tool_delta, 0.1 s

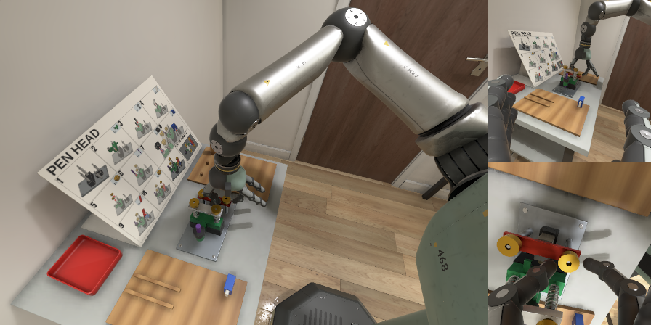R -13 555 353, -1 100 0, 100 1 8, 32, tips 0 -25 145, 23 103 129, 0 24 147, -23 102 130. L -50 417 -137, -7 7 100, 100 -6 8, 126, tips 0 76 145, 23 -74 147, 0 -74 147, -23 -74 147. Base. Camera 642, 5 74 67, 100 -7 0

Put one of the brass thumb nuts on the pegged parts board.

R505500500500500500501t500500500i500501500m500500500r500502499 L500500500 B500500500
